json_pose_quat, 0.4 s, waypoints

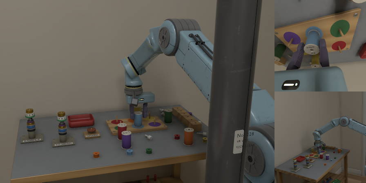R 717 101 856, 1 0 -100, 1 100 0, 39. Base. Camera -416 413 1297, 92 -27 -28, -28 -96 0
{"arm": {"position": [0.717, 0.101, 0.856], "rotation": [0.004, 0.003, 1.000, -0.002], "gripper": 0.039}, "base": [0.000, 0.000, 0.000]}

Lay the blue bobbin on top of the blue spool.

{"arm": {"position": [0.692, 0.112, 0.895], "rotation": [0.000, 0.000, 1.000, 0.000]}}
